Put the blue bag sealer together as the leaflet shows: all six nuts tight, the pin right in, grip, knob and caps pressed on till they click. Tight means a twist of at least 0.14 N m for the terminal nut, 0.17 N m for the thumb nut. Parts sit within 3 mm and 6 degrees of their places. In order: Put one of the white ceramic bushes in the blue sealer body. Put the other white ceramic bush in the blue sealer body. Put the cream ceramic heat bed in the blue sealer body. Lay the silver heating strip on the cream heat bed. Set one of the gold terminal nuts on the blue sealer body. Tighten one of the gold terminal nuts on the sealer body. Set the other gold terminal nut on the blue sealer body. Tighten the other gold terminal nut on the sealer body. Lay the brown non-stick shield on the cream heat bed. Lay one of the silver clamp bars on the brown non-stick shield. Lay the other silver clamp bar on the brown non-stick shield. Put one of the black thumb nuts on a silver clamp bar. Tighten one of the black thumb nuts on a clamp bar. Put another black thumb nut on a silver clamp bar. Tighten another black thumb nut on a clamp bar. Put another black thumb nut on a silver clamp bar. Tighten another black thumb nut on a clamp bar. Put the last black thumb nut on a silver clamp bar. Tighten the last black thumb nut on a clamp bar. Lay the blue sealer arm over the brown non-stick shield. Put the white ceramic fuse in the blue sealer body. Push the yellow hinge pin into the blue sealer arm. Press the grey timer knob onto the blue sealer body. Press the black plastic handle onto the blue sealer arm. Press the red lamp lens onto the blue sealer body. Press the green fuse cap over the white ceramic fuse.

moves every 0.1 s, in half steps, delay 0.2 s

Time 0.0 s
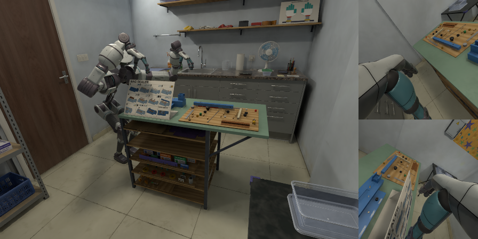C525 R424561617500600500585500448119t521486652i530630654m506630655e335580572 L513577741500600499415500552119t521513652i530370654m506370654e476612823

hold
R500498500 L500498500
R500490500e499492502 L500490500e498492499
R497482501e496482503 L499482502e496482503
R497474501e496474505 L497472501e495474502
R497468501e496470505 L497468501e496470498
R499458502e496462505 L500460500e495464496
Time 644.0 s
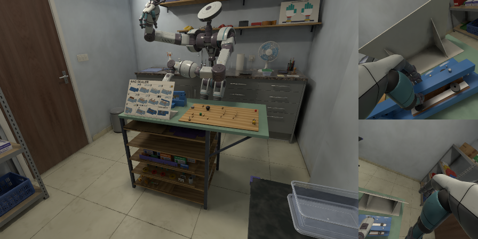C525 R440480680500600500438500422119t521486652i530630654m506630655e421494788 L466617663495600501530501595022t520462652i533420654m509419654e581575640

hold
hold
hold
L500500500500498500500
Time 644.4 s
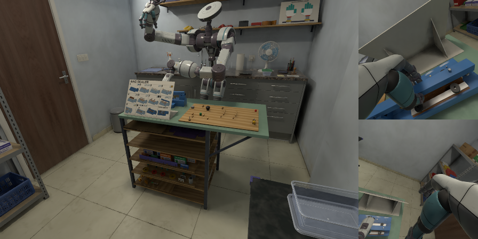C525 R440480680500600500438500422119t521486652i530630654m506630655e421494788 L466617663495600501530501595022t521462652i533420654m509419654e581575640

hold
L502502501
L502504501
L500508500
L500508500
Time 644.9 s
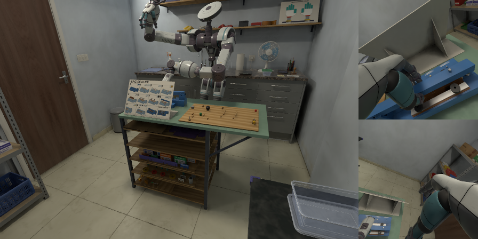C525 R440480680500600500438500422119t521486652i530630654m506630655e421494788 L466618663495600501529501596022t520462652i533420654m509419654e581576641

L500506500
L500506500t503473490m499515494
L500504500
hold
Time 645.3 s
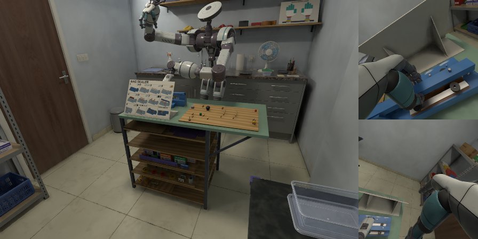C525 R440480680500600500438500422119t521486652i530630654m506630655e421494788 L466619663495600501529501596022t520462652i533420654m509419654e581577641

hold
L500502500t502481494i499509498m499511496
Lt501494498i500503499m500503499
Lt500501500i500499500m500499500
hold
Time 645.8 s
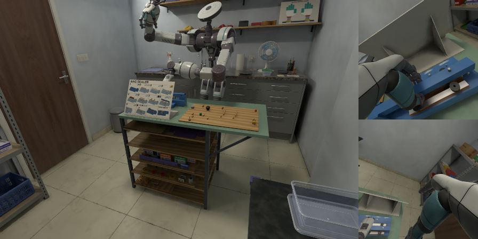C525 R440480680500600500438500422119t521486652i530630654m506630655e421494788 L466620663495600501529501596022t521462652i534419654m509419654e581577641

Li500499500m500499500
Lt500500499i500499500m500499500
Lt500503500i500497500m500497500
Lt500508500i500493500m500494499
Lt501508501m500495500
Lt501505501i500497500m500498500
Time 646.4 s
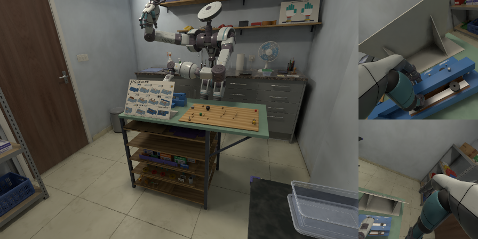C525 R440480680500600500438500422119t521486652i530630654m506630655e421494788 L466620663495600501529501596028t520465652i534417654m509416655e581577641

L500494500
L500478500
L500458500
L500438500e488470488
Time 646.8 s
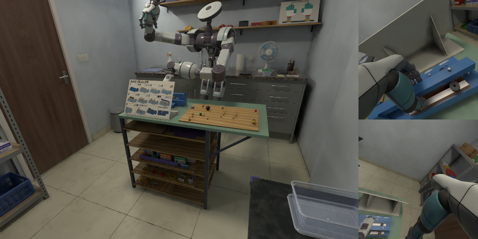C525 R440480680500600500438500422119t521486652i530630654m506630655e421494788 L466620663495600501529501596040t521472653i534411654m509412654e581577641

L500428500e485466486
L498438499e486472488
L499462502
L500482500
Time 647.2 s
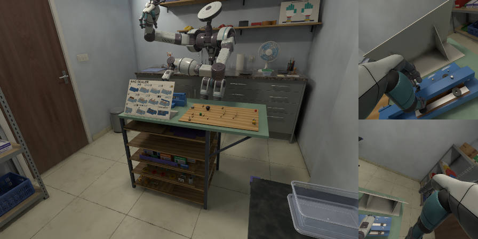C525 R440480680500600500438500422119t521486652i530630654m506630655e422494788 L466608663495600500529501596040t521472653i534411654m509412654e579572639

hold
hold
hold
Lt500502500i499498501m500501500
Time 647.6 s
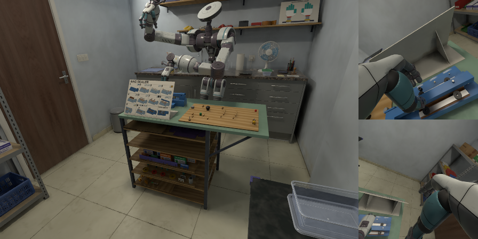C525 R440480680500600500438500422119t521486652i530630654m506630655e421494788 L466603663495600501529501596040t521472653i534411654m509412654e578570638

Lt500511502i498487503m499512493
Lt500524502i494473502m498526473
Lt501530500i494467498m499530451
Lt501529497i491478497m501518452
Lt500519496i493486496m501506470
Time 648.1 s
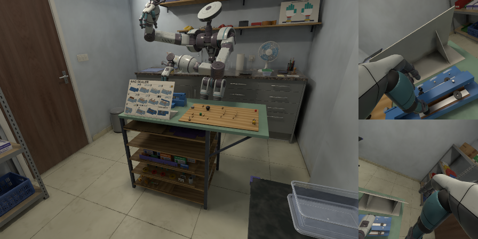C525 R440480680500600500438500422119t521486652i530630654m506630655e421494788 L466603663495600501529501596057t521489655i530390657m507434635e578570638

hold
Lt500504499m500500496
Li500497499
hold
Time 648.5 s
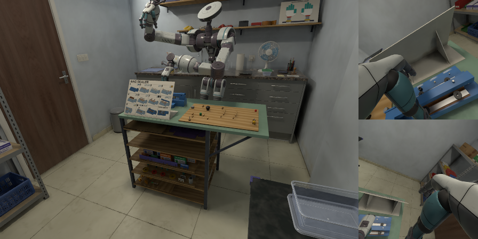C525 R440480680500600500438500422119t521486652i530630654m506630655e421494788 L466603663495600501529501596083t521513652i522374654m508446594e578570638

Lt500494502i500502501
L513502491500502500500t500490502i500506501
L532504480500504500500t500489501i500509501
L556510463500508500500t500490500i500509500
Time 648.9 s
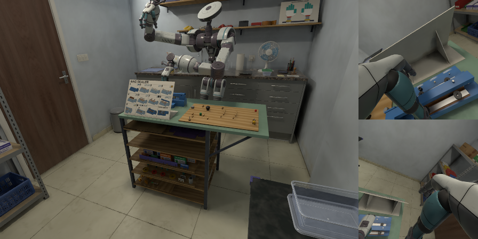C525 R440480680500600500438500422119t521486652i530630654m506630655e421494788 L466603663495600501530501595081t522511653i522375654m508445593e578570638

L578514449500512500500t499491499i499509499e602492465
L593520437501514498500t499490500i499510500e624486461
L598518428501516498500t500490500i500510500e636482464
L596522422501518498500t500489500i500511500e638480472
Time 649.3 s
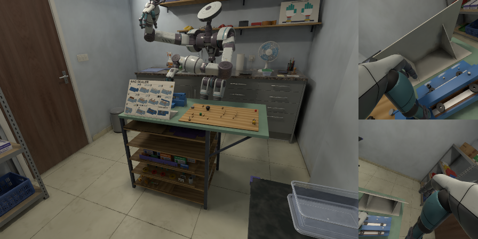C525 R440480680500600500438500422119t521486652i530630654m506630655e421494788 L479605654496600500536501593060t521497653i521388655m508445593e592570633

L590520417499518497500t500489500i500511500e633472478
L583522409497518496500t500490500i500510500e622468487
L574524403495518496500t500490500i501510500e609466491
L564524398494518495500t500491500i501511500e594466495
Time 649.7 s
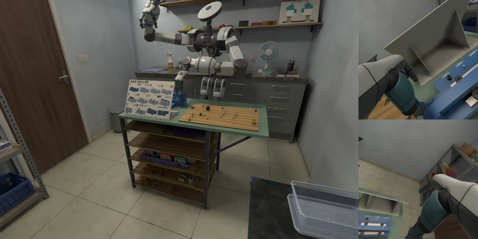C525 R440480680500600500438500422119t521486652i530630654m506630655e422494788 L501610634498600499550502587038t521482653i521403655m508445593e627563626

L555522393492518494500t500491500i501511500e577468498
L544522388491516491500t500491500i500505500e556470499
L535522383491516491500t501500500i500502500e539474497
L522522382489518490500t501492498i501511498m500500498e521478497
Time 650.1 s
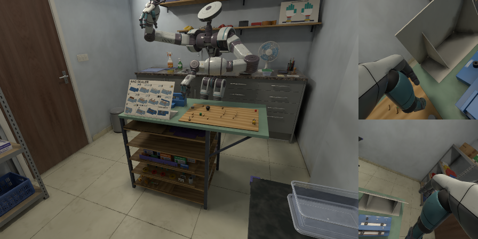C525 R440480680500600500438500422119t521486652i530630654m506630655e421494788 L512615615502600494560503580022t521473653i523415655m508445593e641558625

L514524380487518489500t500499500i500502500m501500500e504484495
L504520379486516488500i500501500e487486494
L498522381486514488500t500493499i501505499m500500499e475492492
L490518388485514490500t500498500i500498500m499500500e469496491
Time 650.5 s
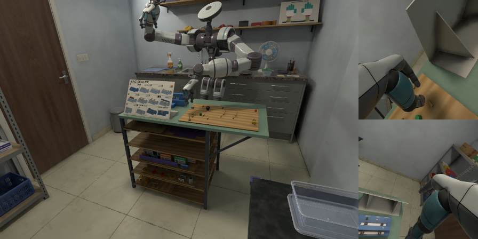C525 R440480680500600500438500422119t521486652i530630654m506630655e422494788 L517619589509599486570504572015t522468653i523420654m509445592e645553624

L489518401487514491500e464498491
L490514426490510493500m500500501e470498494
L492506449493506496500
L496504476494504499500
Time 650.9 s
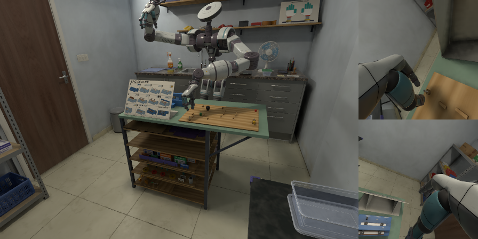C525 R440480680500600500438500422119t521486652i530630654m506630655e421494787 L516623565515596476577504564013t522466653i523418654m508445592e639551622

L499502493
hold
hold
hold
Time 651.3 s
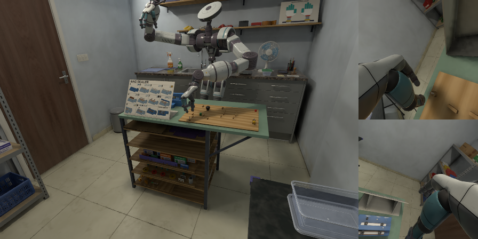C525 R440480680500600500438500422119t521486652i530630654m506630655e421494787 L515624561515595473578505562014t521466653i523418655m508445593e636551622

hold
L497514501t500497500i500501500
L496530503t500495500i500504500
L496548503t500495500
L496552503t500496500i500504500
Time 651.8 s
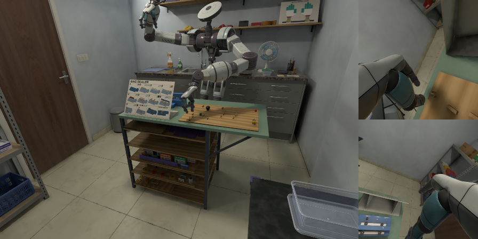C525 R440480680500600500438500422119t521486652i530630654m506630655e421494788 L514626561515595472578505562013t522465653i523418655m508445593e636552622

L497544501500500500500t500496500i501504500
L500530500i501504500
L500514500t499496500i500504500
Lt500496500i500504500
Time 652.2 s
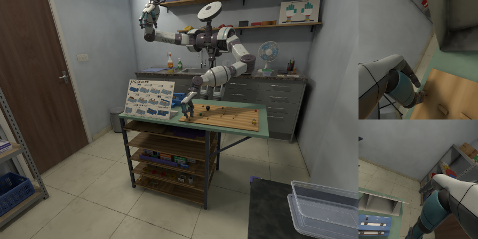C525 R440480680500600500438500422119t521486652i530630654m506630655e421494788 L514635561516595473578505562005t522459653i524423655m508445593e633557624

Lt500496500i500504500
Lt500496500i500504500
Lt500496500i501504500
Lt500496500i501504500
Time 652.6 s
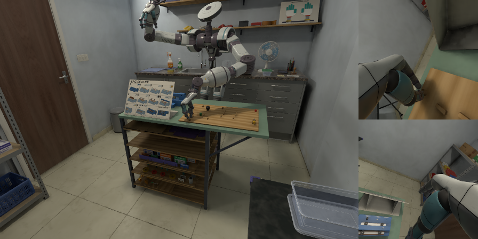C525 R440480680500600500438500422119t521486652i530630654m506630655e421494788 L514636561515595473578505562000t522455653i524428655m508445593e633558624

Lt500500499i500501500
Lt500497499i500503499m500500499
Lt501493497i501507497m500501496
Lt501492497i501507497
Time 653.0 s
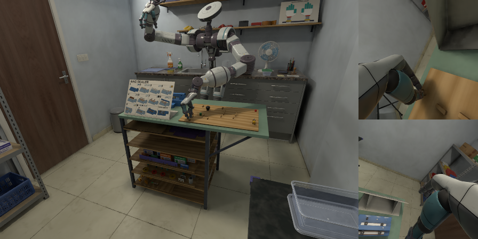C525 R440480680500600500438500422119t521486652i530630654m506630655e421494788 L514636561515595473578505562000t521453653i525430655m508445593e633558624

Lt501492498i501507498m500500496
Lm500500496
Lm500500496
Lm500500496
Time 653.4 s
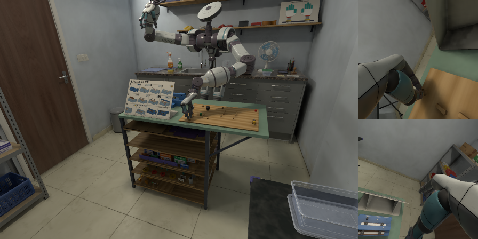C525 R440480680500600500438500422119t521486652i530630654m506630655e421494788 L514636561515595473578505562000t521452653i525432655m508446588e633558624

hold
L500496500t501492498i501508498m500500496
L500480500e503484495
L500460504i501508497m500500497
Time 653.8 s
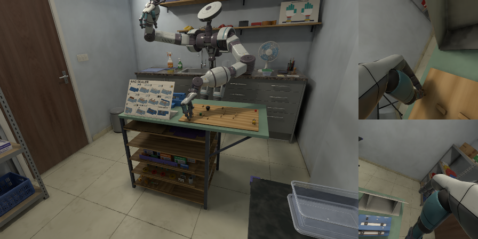C525 R440480680500600500438500422119t521486652i530630654m506630655e421494788 L514636561515595473578505562000t521452653i525432655m509446583e633558624

L494444526500506500500m500499498
L489444555500512500500
L482458587500518500500m500499499
L477478611503522499500t501493498i501506498e518492500
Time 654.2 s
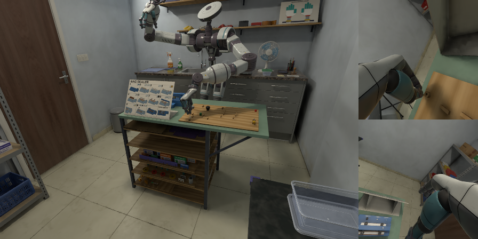C525 R440480680500600500438500422119t521486652i530630654m506630655e421494788 L513628565514595472580506560000t521450653i525435654m509445580e635554623

L474494621503524499500i501507498e511498501
L470492619503526499500e504500502
L461492619503526499500e491504500
L453490615500526500500t501492498e477506497
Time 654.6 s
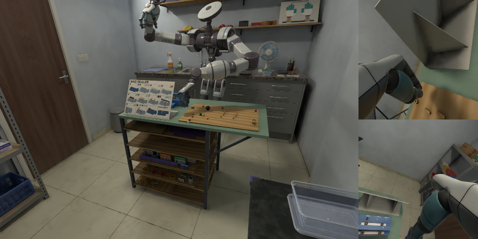C525 R440480680500600500438500422119t521486652i530630654m506630655e421494788 L508623588510595470589506546000t521449653i525434654m509444579e639552623

L443494612500526500500t501495499i501504499m500499498e463510498
L435490604502526501500t500499499i500501500m500500501e452510499
L426490597503526499500m500501503e438510499
L421494593503526499500t501498499m500501505e427510500
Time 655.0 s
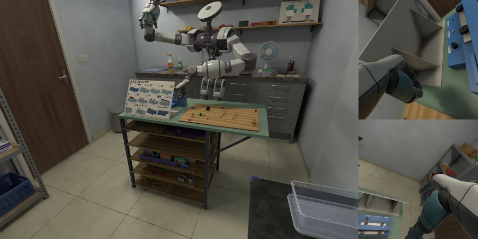C525 R440480680500600500438500422119t521486652i530630654m506630655e421494787 L498621612504595468596506528000t521450653i525434655m509444578e635554623

L415492587500526500500m500501504e420508501
L413492582500524500500m500500503e416506503
L419500574502522501500m500500502e421508506
L432508565502520501500e435510510
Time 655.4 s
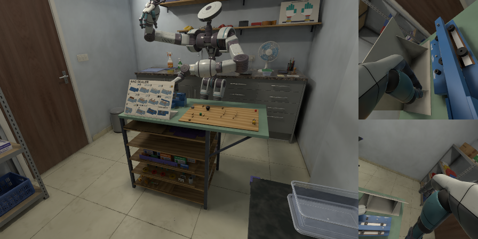C525 R440480680500600500438500422119t521486652i530630654m506630655e422494788 L480619632498595468599505509000t521451653i525434655m509445583e620556623

L460522541502512501500e462514510
L483526516
L500522500
L503508499
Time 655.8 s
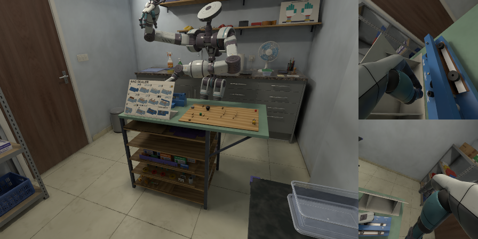C525 R440480680500600500438500422119t521486652i530630654m506630655e422494788 L468622643495595469600505498000t521450653i525433655m508445585e606558625

hold
L499500502500502500500
L500500500
hold
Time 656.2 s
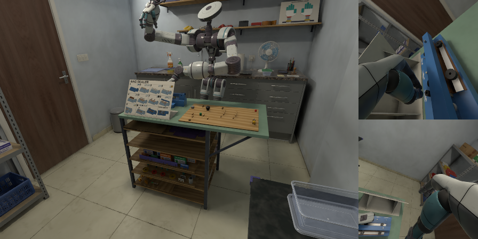C525 R440480680500600500438500422119t521486652i530630654m506630655e422494788 L468624643494595469600505498000t521451653i525433655m508445585e606559625

hold
L500500500
Li501503499
hold
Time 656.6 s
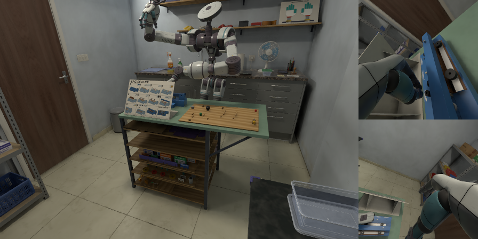C525 R440480680500600500438500422119t521486652i530630654m506630655e421494788 L468624643494595469600505497000t521451653i525433655m508445585e606559625

hold
Li500502499
hold
hold
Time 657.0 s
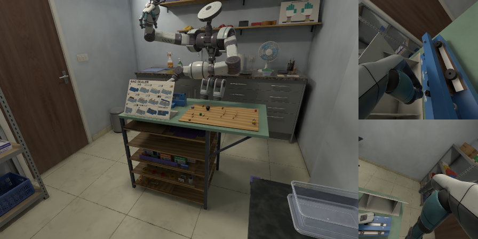C525 R440480680500600500438500422119t521486652i530630654m506630655e422494788 L468624643494595469600505497000t521451653i525434655m508445585e606559625

Li500502500
hold
hold
hold
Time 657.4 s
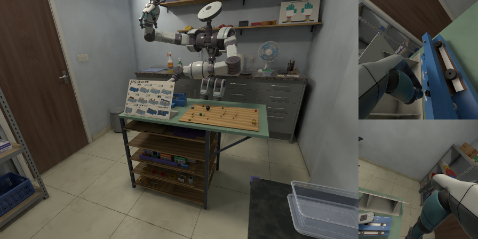C525 R440480680500600500438500422119t521486652i530630654m506630655e422494788 L468624643494595469600505497000t521451653i525434655m508445585e606559625

hold
hold
hold
hold
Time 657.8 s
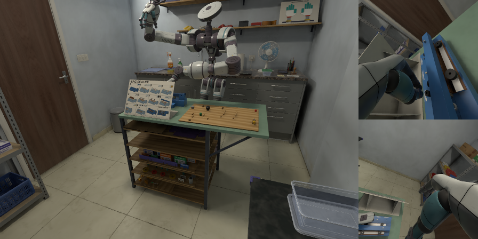C525 R440480680500600500438500422119t521486652i530630654m506630655e422494788 L468624643494595469600505497000t521451653i525434655m508445585e606559625

hold
hold
hold
hold
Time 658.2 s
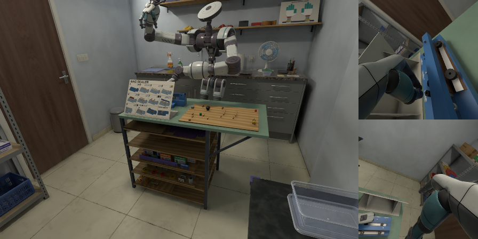C525 R440480680500600500438500422119t521486652i530630654m506630655e422494788 L468624643494595469600505497000t521451653i525434655m508445585e606559625

hold
hold
L500480500
L500458500500498500500
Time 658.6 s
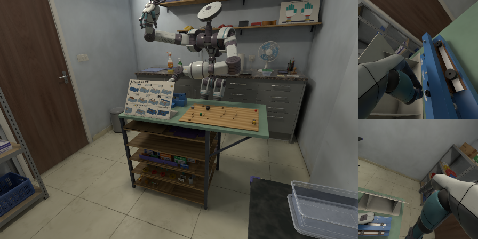C525 R440480680500600500438500422119t521486652i530630654m506630655e422494788 L468624643494595469600505497000t521451653i525434655m508445585e606559625

L504428497502494501500
L512410495504488502500e507460486
L523394489508474502500e512456484
L534390485514462503500e516460486
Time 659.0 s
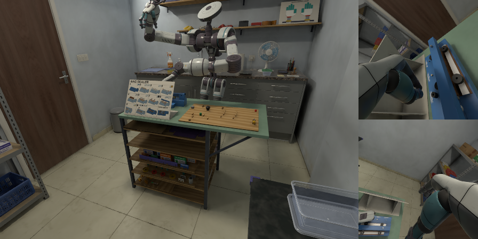C525 R440480680500600500438500422119t521486652i530630654m506630655e422494788 L469613643494595470600506500000t521451653i525434655m508445585e606556624

L541388485516456503500e518464486
L542388483516454503500e515462487
L543386481516452503500e508458488
L542388483516452503500e505456489
